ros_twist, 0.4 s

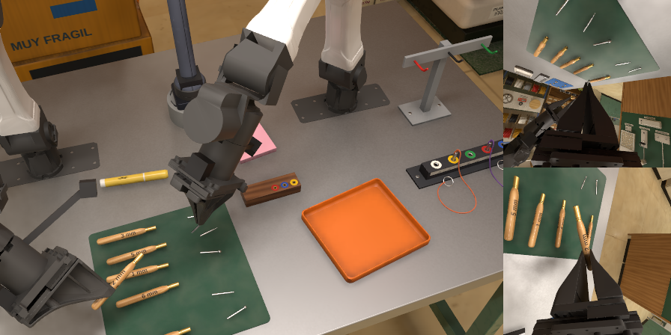R 407 -205 94, 40 52 -75, 66 41 63, 10. L 330 -48 93, 32 -56 -76, 82 56 -7, 2. Camera 806 -100 767, -62 17 -76, 28 96 -1

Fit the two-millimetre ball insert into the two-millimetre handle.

right_twist: {linear: {x: 0.000, y: 0.000, z: 0.000}, angular: {x: 0.00, y: 0.00, z: 0.00}}
right_gripper: {position: 0.000}
left_twist: {linear: {x: -0.009, y: 0.002, z: -0.001}, angular: {x: 0.01, y: 0.02, z: -0.08}}
left_gripper: {position: 0.000}
